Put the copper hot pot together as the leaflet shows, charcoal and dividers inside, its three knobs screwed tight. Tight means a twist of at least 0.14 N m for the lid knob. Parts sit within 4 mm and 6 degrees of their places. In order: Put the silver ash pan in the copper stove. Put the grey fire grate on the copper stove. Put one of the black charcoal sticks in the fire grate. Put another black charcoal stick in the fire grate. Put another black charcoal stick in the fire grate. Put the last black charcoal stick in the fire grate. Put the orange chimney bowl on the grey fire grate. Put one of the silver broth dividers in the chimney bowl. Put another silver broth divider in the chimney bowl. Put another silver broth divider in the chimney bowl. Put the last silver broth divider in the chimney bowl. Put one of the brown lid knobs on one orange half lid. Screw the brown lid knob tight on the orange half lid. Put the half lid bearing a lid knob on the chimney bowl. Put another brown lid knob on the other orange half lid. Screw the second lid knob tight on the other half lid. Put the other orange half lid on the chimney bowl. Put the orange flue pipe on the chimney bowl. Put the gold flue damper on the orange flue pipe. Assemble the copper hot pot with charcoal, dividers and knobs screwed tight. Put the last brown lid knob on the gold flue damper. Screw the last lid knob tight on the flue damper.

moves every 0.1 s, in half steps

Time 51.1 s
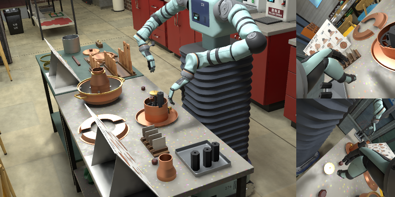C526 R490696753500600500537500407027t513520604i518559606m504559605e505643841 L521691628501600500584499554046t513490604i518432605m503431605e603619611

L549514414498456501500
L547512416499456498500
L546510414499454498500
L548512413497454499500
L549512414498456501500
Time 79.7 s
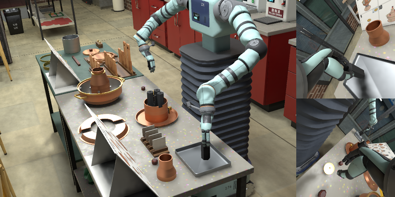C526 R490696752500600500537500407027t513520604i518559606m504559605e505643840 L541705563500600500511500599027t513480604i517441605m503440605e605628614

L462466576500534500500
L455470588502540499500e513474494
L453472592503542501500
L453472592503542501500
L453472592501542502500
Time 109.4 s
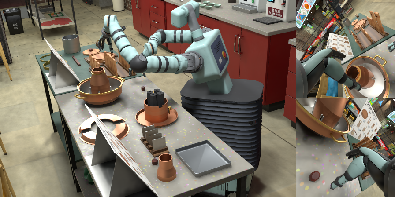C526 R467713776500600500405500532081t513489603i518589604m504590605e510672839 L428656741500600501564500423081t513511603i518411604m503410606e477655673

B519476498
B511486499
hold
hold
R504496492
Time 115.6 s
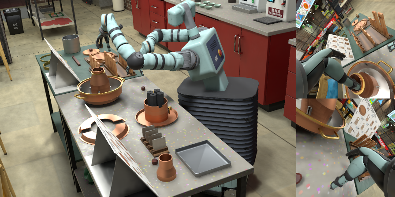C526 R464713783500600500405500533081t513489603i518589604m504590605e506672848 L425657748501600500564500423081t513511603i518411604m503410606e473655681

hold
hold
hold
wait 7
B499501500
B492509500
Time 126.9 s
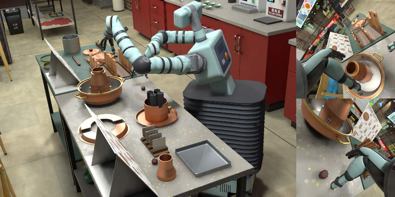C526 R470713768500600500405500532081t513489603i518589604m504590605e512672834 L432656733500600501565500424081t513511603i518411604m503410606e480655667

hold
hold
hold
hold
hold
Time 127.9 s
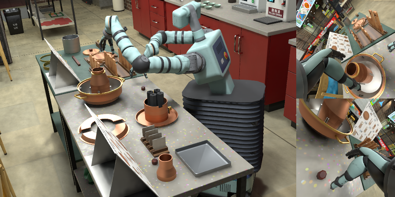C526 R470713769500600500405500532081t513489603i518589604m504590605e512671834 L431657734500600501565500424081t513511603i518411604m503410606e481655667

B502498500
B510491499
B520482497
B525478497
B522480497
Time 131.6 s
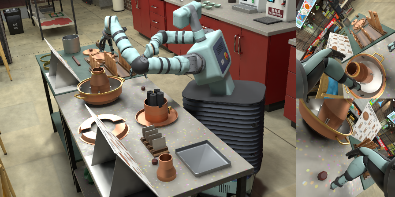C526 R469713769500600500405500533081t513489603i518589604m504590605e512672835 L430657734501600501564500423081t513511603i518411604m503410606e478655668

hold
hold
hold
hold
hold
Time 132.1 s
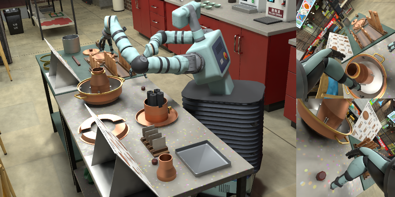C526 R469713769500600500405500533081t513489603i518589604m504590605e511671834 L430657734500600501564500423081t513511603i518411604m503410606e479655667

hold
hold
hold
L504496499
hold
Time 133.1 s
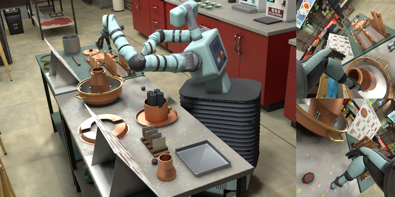C526 R465713779500600500405500532081t513489603i518589604m504590605e508672844 L426657745501600500564500423081t513511603i518411604m503410606e474655677

B511490501
hold
hold
hold
R498502508
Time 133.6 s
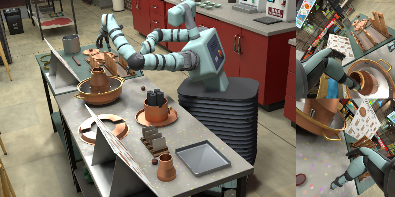C526 R464712781500600500405500532081t513489603i518589604m504590605e506671846 L425656745500600501565501424081t513511603i518411604m503410606e474655679

hold
hold
hold
hold
hold
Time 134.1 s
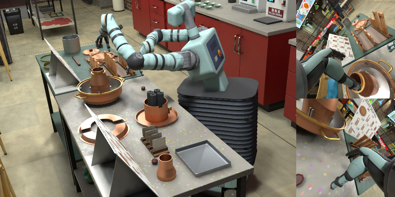C526 R463713782500600500405500532081t513489603i518589604m504590605e506671847 L425657747500600501565500424081t513511603i518411604m503410606e473655680

hold
hold
hold
hold
hold
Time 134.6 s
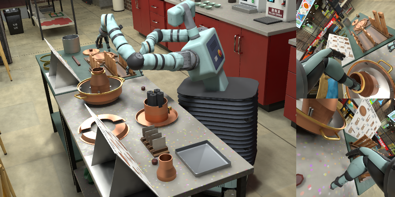C526 R463713782500600500405500532081t513489603i518589604m504590605e506671847 L425657747501600501565500424081t513511603i518411604m503410606e473655680

hold
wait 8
B496504500
B488513500
B479521499
B476524499
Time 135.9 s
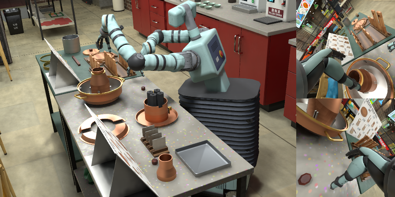C526 R466713776500600499405500532081t513489603i518589604m504590605e508671840 L427657742501600500564500424081t513511603i518411604m503410606e476655673

B480520500
B490510500
hold
hold
hold
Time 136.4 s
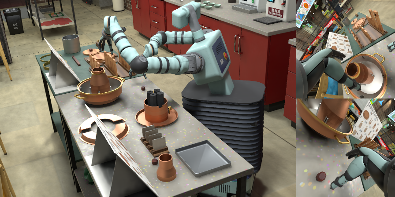C526 R468714770500600499405501533081t513489603i518589604m504590605e512672834 L429657735501600500564499423081t513511603i518411604m503410606e478655667

hold
hold
hold
hold
hold
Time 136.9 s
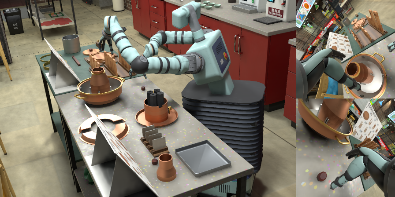C526 R469713768500600500405500532081t513489603i518589604m504590605e511672833 L430657733500600501564500424081t513511603i518411604m503410606e479655666

hold
hold
hold
hold
B503497500
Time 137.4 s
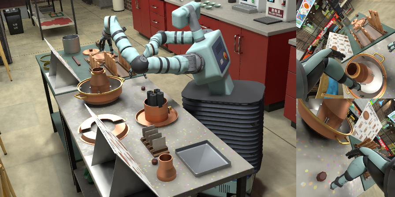C526 R469713769500600500405500532081t513489603i518589604m504590605e511671833 L430657734501600501564500424081t513511603i518411604m503410606e479655666

B511488501
B520478501
B523475501
B519479501
B510489501
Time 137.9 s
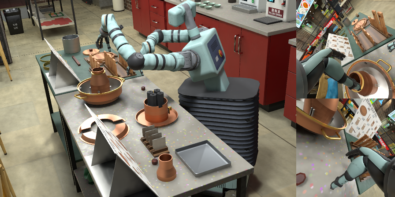C526 R463714783501600499405501532081t513489603i518589604m504590605e506672846 L425657748501600500565499424081t513511603i518411604m503410606e474655679

hold
hold
hold
hold
hold
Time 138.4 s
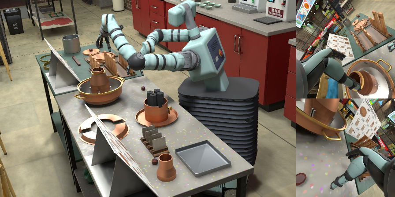C526 R464713781500600500405500532081t513489603i518589604m504590605e506672847 L425657746501600501565500424081t513511603i518411604m503410606e474655679

hold
hold
hold
hold
hold
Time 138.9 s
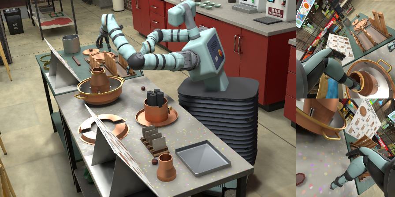C526 R464713781500600500405500532081t513489603i518589604m504590605e506671846 L425657746500600501565500424081t513511603i518411604m503410606e474655679

hold
hold
hold
hold
hold
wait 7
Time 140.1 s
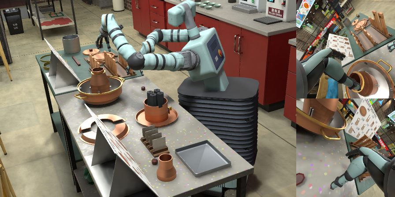C526 R464713782500600500405500532081t513489603i518589604m504590605e506671847 L425657747501600501565500424081t513511603i518411604m503410606e474655679

B497502500
B489510499
B479519497
B473524497
B475522498
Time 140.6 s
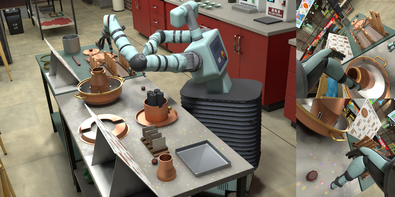C526 R467713775500600500405500532081t513489603i518589604m504590605e511671837 L429657741501600500564500423081t513511603i518411604m503410606e479655670

B485513499
hold
hold
hold
hold
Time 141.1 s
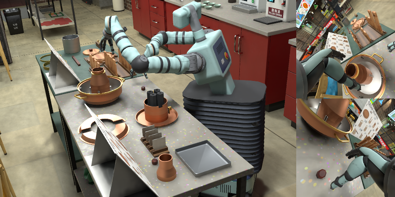C526 R470714770501600499406501533081t513489603i518589604m504590605e514672834 L431657736501600500564499423081t513511603i518411604m503410606e480655667

hold
hold
hold
hold
hold
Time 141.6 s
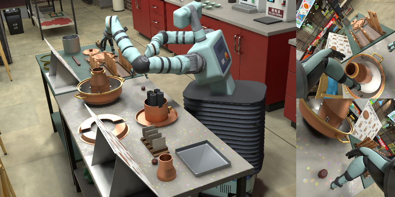C526 R471713768500600500405500533081t513489603i518589604m504590605e514672833 L432657734501600501564500423081t513511603i518411604m503410606e480655666

hold
hold
hold
B501499500
B509492501
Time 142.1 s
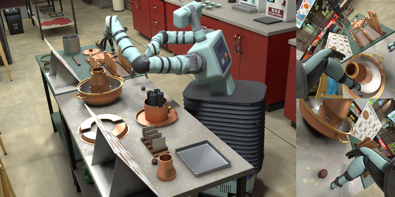C526 R471713769500600500405500533081t513489603i518589604m504590605e514672833 L432657734501600501564500423081t513511603i518411604m503410606e480655666

B519482502
B526475502
B526475502
B519483501
hold
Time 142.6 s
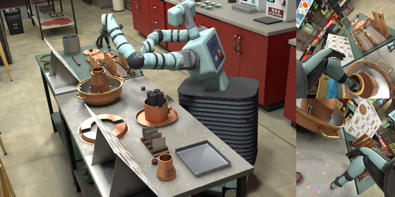C526 R463714785501600499405501532081t513489603i518589604m504590605e506672847 L425657750501600499565499424081t513511603i518411604m503410606e474655680

hold
hold
hold
hold
hold
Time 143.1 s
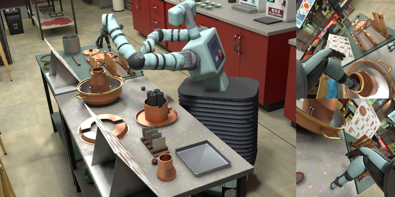C526 R464713783500600500405500532081t513489603i518589604m504590605e506672848 L425657748501600500565500424081t513511603i518411604m503410606e474655681

hold
hold
hold
hold
hold
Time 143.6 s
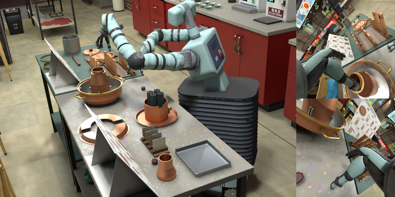C526 R464713782500600500405500532081t513489603i518589604m504590605e506672847 L425657748501600501565500424081t513511603i518411604m503410606e474655680

hold
hold
hold
hold
hold
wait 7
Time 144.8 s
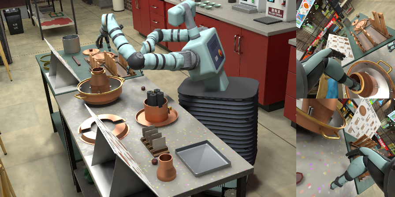C526 R464713783500600500405500532081t513489603i518589604m504590605e506671847 L425657748501600501565500424081t513511603i518411604m503410606e474655680

B499501500
B493508500
B483519500
B476525500
B477525500
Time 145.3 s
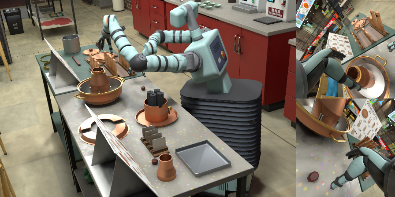C526 R468713772500600500405500532081t513489603i518589604m504590605e510671838 L430656736500600501565500424081t513511603i518411604m503410606e478655671

B485517500
hold
hold
hold
hold
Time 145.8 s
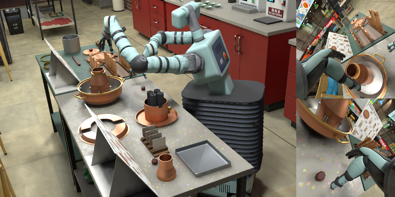C526 R469713770500600499405501532081t513489603i518589604m504590605e512672834 L430657735501600500564499424081t513511603i518411604m503410606e479655667

hold
hold
hold
hold
hold
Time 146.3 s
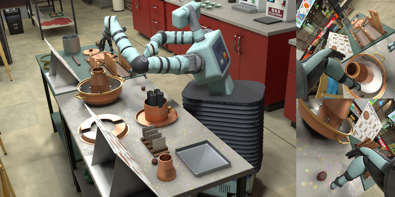C526 R469713769500600500405500532081t513489603i518589604m504590605e512672833 L430657734501600500565500424081t513511603i518411604m503410606e479655666

hold
hold
hold
hold
B506494499
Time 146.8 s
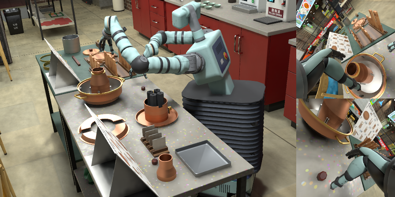C526 R469713769500600500405500532081t513489603i518589604m504590605e511672833 L430657734501600501565500424081t513511603i518411604m503410606e479655666

B516484498
B523476497
B524475496
B519481497
hold
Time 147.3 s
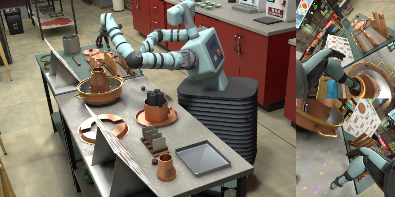C526 R463714786500600499406501533081t513489603i518589604m504590605e507672848 L424657752501600500564499423081t513511603i518411604m503410606e473655682

hold
hold
hold
hold
hold
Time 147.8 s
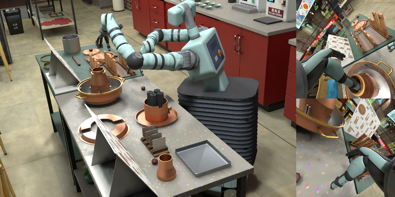C526 R464713784500600500406500533081t513489603i518589604m504590605e507672848 L424657750501600500564500423081t513511603i518411604m503410606e473655682

hold
hold
hold
hold
hold
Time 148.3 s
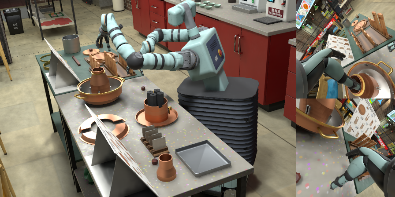C526 R464713784500600500406500533081t513489603i518589604m504590605e507671848 L425657749501600501564500423081t513511603i518411604m503410606e473655682

hold
hold
hold
hold
hold
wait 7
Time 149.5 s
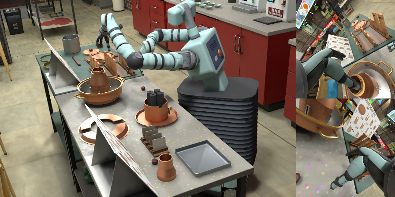C526 R464713784500600500406500533081t513489603i518589604m504590605e507671848 L425657749501600501564500423081t513511603i518411604m503410606e473655682

B499501500
B493506501
B483516503
B475523505
B474523505
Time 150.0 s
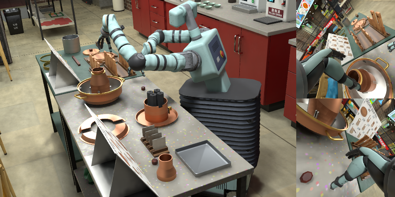C526 R466713778500600499405500533081t513489603i518589604m504590605e510671839 L427657744501600500564499423081t513511603i518411604m503410606e477655672

B481517503
hold
hold
hold
hold
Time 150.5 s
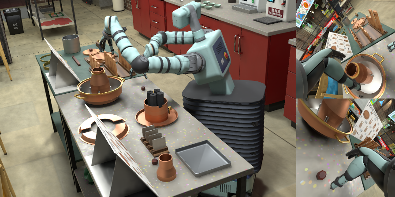C526 R469714769500600499405501532081t513489603i518589604m504590605e512672834 L431657735501600500565499424081t513511603i518411604m503410606e480655667

hold
hold
hold
hold
hold
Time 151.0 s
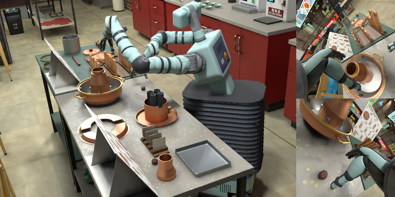C526 R470713768500600500405500532081t513489603i518589604m504590605e512672833 L431657733501600500565500424081t513511603i518411604m503410606e480655666

hold
hold
hold
hold
B504496500
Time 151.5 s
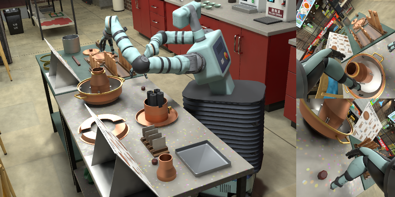C526 R470713768500600500405500532081t513489603i518589604m504590605e512671833 L431657733501600501565500424081t513511603i518411604m503410606e480655666

B513488499
B521480497
L497500514 B524477497
B520481498
B510490499
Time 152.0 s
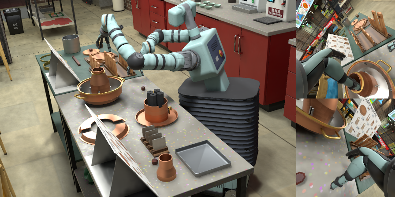C526 R464714783501600499405501533081t513489603i518589604m504590605e507672847 L425657749501600500564499423081t513511603i518411604m503410606e474655680

hold
hold
hold
hold
hold
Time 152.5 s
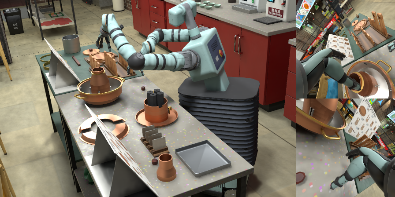C526 R465713782500600500405500533081t513489603i518589604m504590605e507672847 L426657747500600501564500423081t513511603i518411604m503410606e474655680

hold
hold
hold
hold
hold
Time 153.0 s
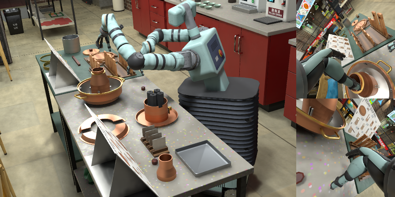C526 R464713782500600500405500533081t513489603i518589604m504590605e507671847 L426657748500600501564500423081t513511603i518411604m503410606e474655680

hold
hold
hold
hold
hold
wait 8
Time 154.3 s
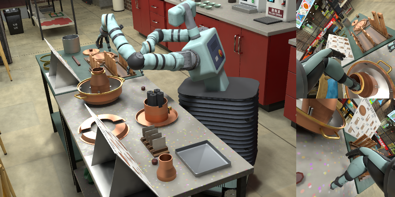C526 R464713782500600500405500533081t513489603i518589604m504590605e507671847 L425657748501600501564500423081t513511603i518411604m503410606e474655680

B497503500
B489512501
B480522502
B476526502
B479522502
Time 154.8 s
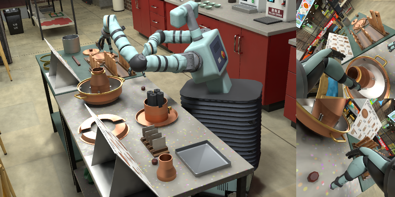C526 R468713771500600500405500532081t513489603i518589604m504590605e510671836 L430657737500600501565500424081t513511603i518411604m503410606e478655669

B488513501
hold
hold
hold
hold
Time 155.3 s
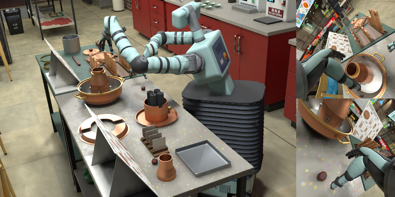C526 R469714769500600499405501532081t513489603i518589604m504590605e512672833 L430657734501600500565499424081t513511603i518411604m503410606e479655666

hold
hold
hold
hold
hold
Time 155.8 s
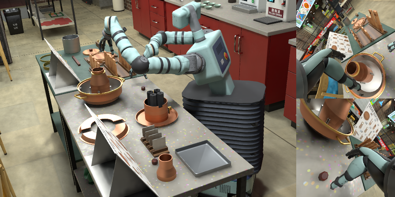C526 R469713767500600500405500532081t513489603i518589604m504590605e512672832 L431657732501600500565500424081t513511603i518411604m503410606e479655665

hold
L504496499
hold
hold
B506494500
